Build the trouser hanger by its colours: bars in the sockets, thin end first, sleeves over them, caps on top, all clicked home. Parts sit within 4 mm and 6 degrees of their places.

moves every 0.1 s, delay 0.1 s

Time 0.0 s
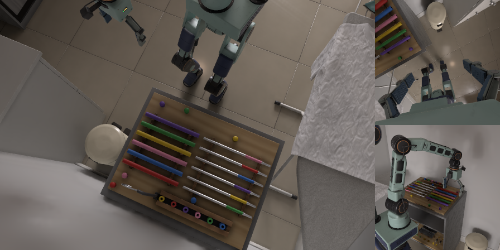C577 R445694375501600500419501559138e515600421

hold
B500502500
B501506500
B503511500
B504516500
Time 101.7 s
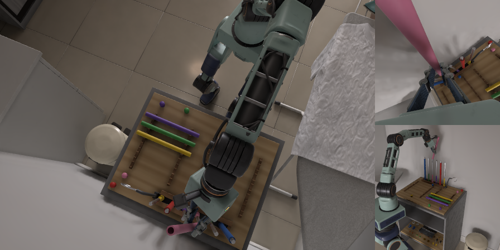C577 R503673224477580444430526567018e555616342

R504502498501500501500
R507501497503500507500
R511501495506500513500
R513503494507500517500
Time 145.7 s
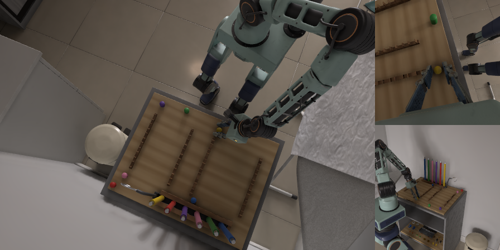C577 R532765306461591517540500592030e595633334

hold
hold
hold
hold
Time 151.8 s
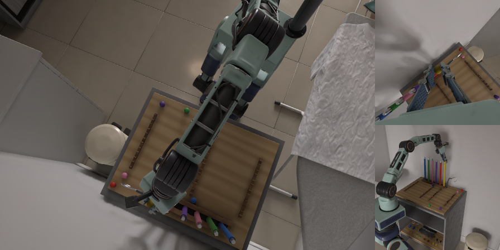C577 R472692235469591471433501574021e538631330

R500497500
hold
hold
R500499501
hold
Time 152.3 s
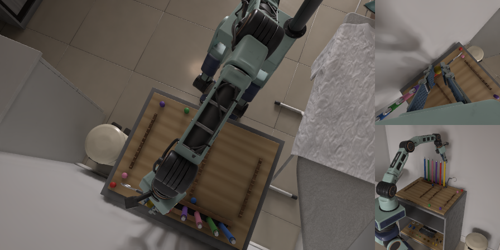C577 R472692235469591471433501574021e538631330

hold
hold
R500500500
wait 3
R500499501500500500512
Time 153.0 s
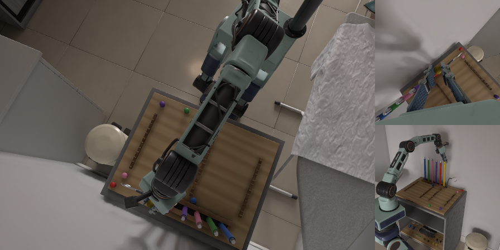C577 R472692235469591471433501574021e538631330

hold
hold
hold
hold
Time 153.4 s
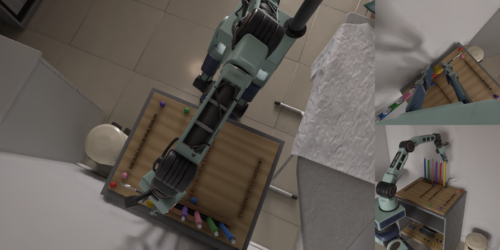C577 R472691235469591471433501574033e538631330

R504499503
R510496508
R516494516
R521494526500498500500
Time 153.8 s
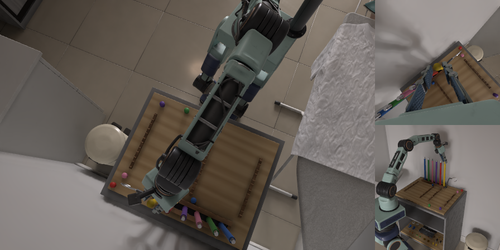C577 R475690237469591471433501574033e540628332

R516503536499494501500
R505515545498490501500
R490529545498488501500
R476539539498488501500
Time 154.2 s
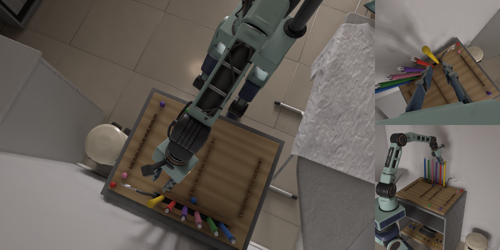C577 R479694254471589465425502566033e546614347

R467545529498489501500
R461547522498490501500
R458547515498491501500
R456546510498491501500
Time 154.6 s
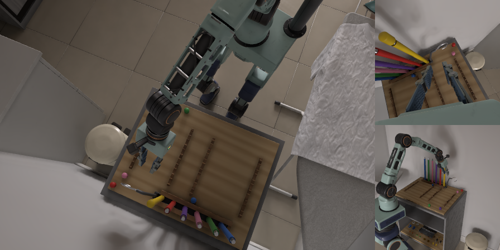C577 R464713265475587457415502553033e535612354

R455545504498491502500
R454545499498491502500
R455544491497491501500
R455543484497490501500
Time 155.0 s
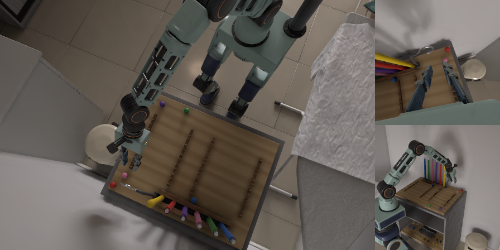C577 R444733266480585452409502541033e513624353

R457539476497490502500
R459536467497490502500
R467528466497491502500
R478518471498493502500
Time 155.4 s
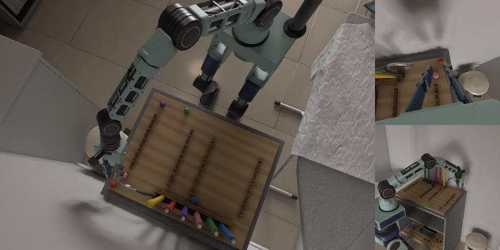C577 R426749255486583446404502527033e493649349

R489508481
R498502491499499501500
R501500497
hold
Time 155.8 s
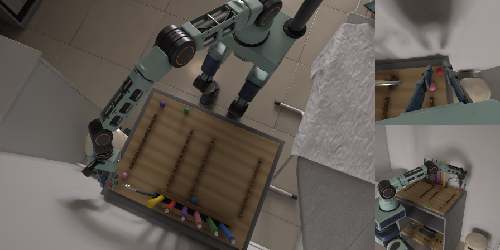C577 R422753248488582444403501522033e490665344

R500500499
hold
hold
R500502500
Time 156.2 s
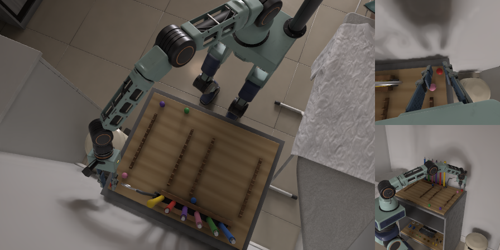C577 R422753248488582444403501522033e490665344

R500510500
R501519499
R500522499
R500520500
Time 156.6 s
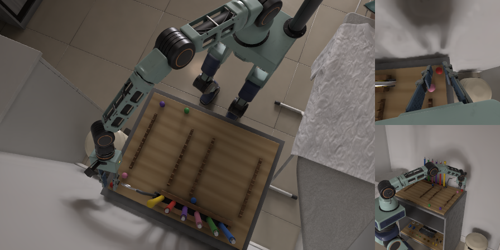C577 R422758248488582444403501522033e489668343

R500513500
R500509500
R500504499
R500502500
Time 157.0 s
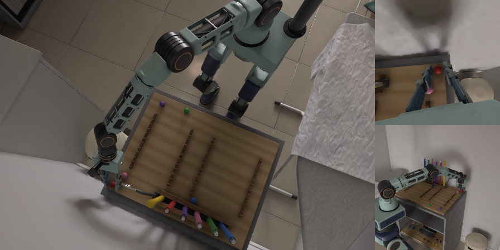C577 R422764248488582444403501522033e488672343

R501501500
R501501500500500500467
R500500500
hold
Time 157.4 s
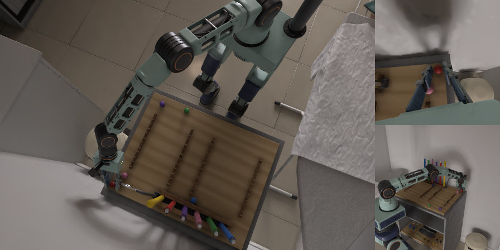C577 R422764248488582444403501522029e488672343

hold
hold
hold
hold
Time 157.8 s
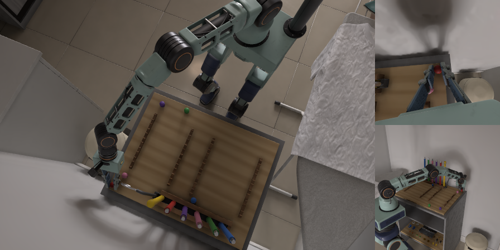C577 R422764248488582444403501522021e488672343

hold
R501492501
R502482504
R509471515500500499500
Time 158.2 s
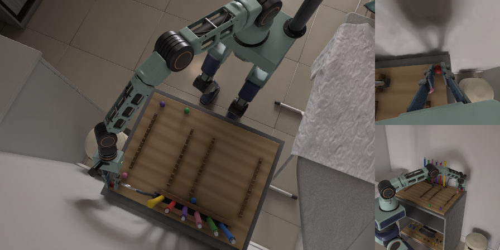C577 R422762248488582444403501523020e488671343

R518465527499500497500e505446523
R526457531499500497500
R533453527499499496500
R537451518499499495500
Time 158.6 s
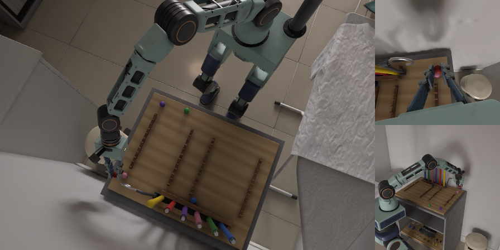C577 R431745259489581442403504523020e491649352

R537450510499499495500
R537448502500499496500
R538446495499499496500
R538447488499500496500
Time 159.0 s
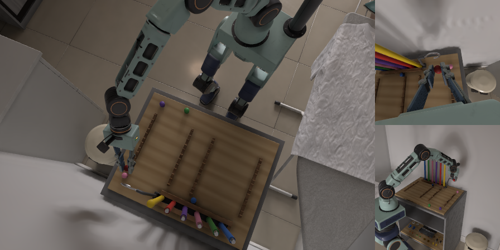C577 R447723263494580441403510522020e501629361

R537449484499500496500
R536450480499499496500
R535452476499499496500
R535453471498500496500
